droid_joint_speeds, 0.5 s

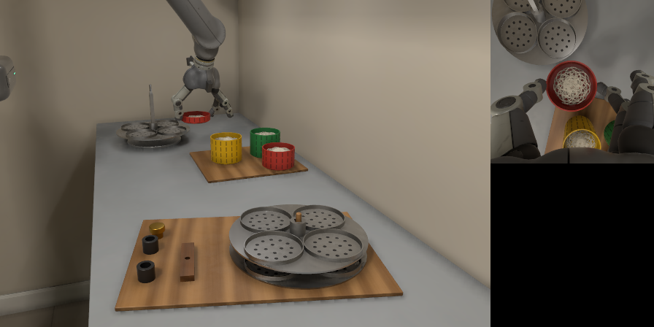R joints 13 56 30 86 -12 48 -14, 663 194 132, -4 42 -91, 99 10 0, 91, tips 0 -59 176, 30 108 169, 0 55 178, -30 109 169. Torso joints 917. Base. Camera 277 -1125 434, 37 87 -33, 92 -39 -1

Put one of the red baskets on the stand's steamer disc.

[-0.28, 0.14, 0.08, -0.14, -0.24, 0.23, -0.31, 0.50, 0.000, 0.000, 0.000, 0.000, 0.000, 0.000, 0.000, 0.000, 0.000, 0.000, 0.000, 0.000, 0.001, 0.000, 0.000, 0.000]
